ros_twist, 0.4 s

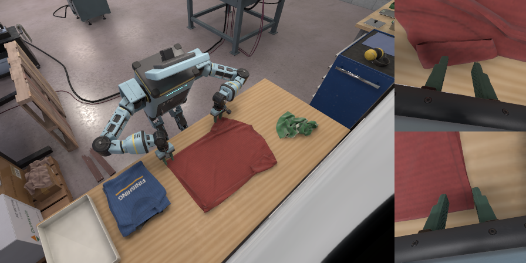R 408 -268 68, 22 0 -98, 1 -100 0, 40. L 352 203 75, 0 0 -100, 1 -100 0, 40. Base. Camera 1033 -492 1207, -49 36 -80, 62 78 -3

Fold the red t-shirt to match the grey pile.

right_twist: {linear: {x: -0.045, y: 0.016, z: -0.057}, angular: {x: 0.00, y: -0.13, z: 0.00}}
right_gripper: {position: 0.040}
left_twist: {linear: {x: -0.043, y: 0.073, z: -0.055}, angular: {x: 0.02, y: -0.02, z: 0.01}}
left_gripper: {position: 0.040}
cmd_vel: {linear: {x: 0.000, y: 0.000}, angular: {z: 0.000}}
